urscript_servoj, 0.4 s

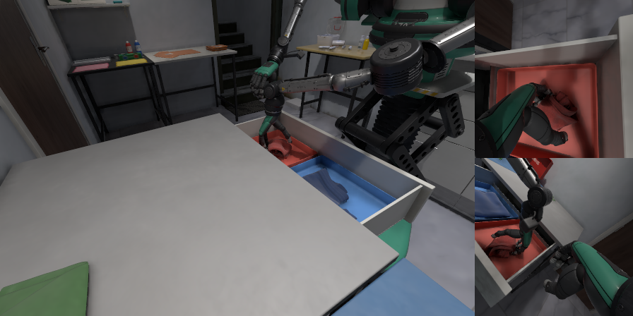R joints 19 108 -53 130 -33 -6 114, 384 -316 187, 21 10 -97, 86 45 23, 35, tips 15 22 124, 21 72 125, 4 72 125, -13 73 121, -28 75 109. L joints 66 -12 -91 50 62 -73 19, 405 -140 44, -39 41 -83, -56 61 56, 78, tips 15 -3 124, 21 -96 125, 4 -96 125, -13 -91 122, -27 -92 108. Torso joints 245. Base. Camera 811 483 487, -28 -77 -57, -93 37 -5
servoj([0.3301, 1.8898, -0.9284, 2.2704, -0.5699, -0.1088, 1.9928]) # right
rq_move(161) # right
set_thumb([0.015, 0.022, 0.124]) # right
set_index([0.021, 0.072, 0.125]) # right
set_middle([0.004, 0.072, 0.125]) # right
set_ring([-0.013, 0.073, 0.121]) # right
set_little([-0.028, 0.075, 0.109]) # right
servoj([1.1464, -0.2151, -1.5919, 0.8708, 1.0768, -1.2657, 0.3341]) # left
rq_move(48) # left
set_thumb([0.015, -0.003, 0.124]) # left
set_index([0.021, -0.096, 0.125]) # left
set_middle([0.004, -0.096, 0.125]) # left
set_ring([-0.013, -0.091, 0.122]) # left
set_little([-0.027, -0.092, 0.108]) # left
set_torso([0.245])
set_base([0.000, 0.000, 0.0000])

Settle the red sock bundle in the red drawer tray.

servoj([0.3314, 1.8909, -0.9296, 2.2719, -0.5703, -0.1097, 1.9931]) # right
set_thumb([0.015, 0.021, 0.124]) # right
set_index([0.022, 0.072, 0.125]) # right
set_ring([-0.013, 0.074, 0.122]) # right
servoj([1.1423, -0.1000, -1.6040, 1.0732, 1.0009, -1.1990, 0.4403]) # left
rq_move(46) # left
set_index([0.021, -0.102, 0.124]) # left
set_middle([0.004, -0.092, 0.126]) # left
set_base([0.000, 0.000, 0.0001])
